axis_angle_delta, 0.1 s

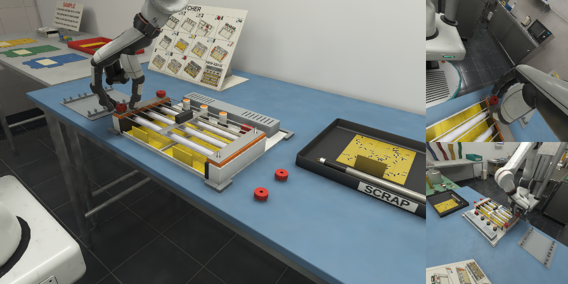R 461 164 83, 1 1 -100, -61 79 0, 35, tips 21 38 176, 34 94 178, 9 95 178, -14 57 94, -30 56 85. Base. Camera 77 -470 380, 66 55 -50, 65 -76 1

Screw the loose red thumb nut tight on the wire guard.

position: -0.1 -0.1 -0.1; rotation: -0.46 0.54 0.71 0.9; gripper: 3.5; thumb: 0.0 0.0 0.0; index: 0.0 -0.1 0.0; middle: 0.0 0.0 0.0; little: 0.0 0.0 -0.1
base: 0.0 0.0 0.0
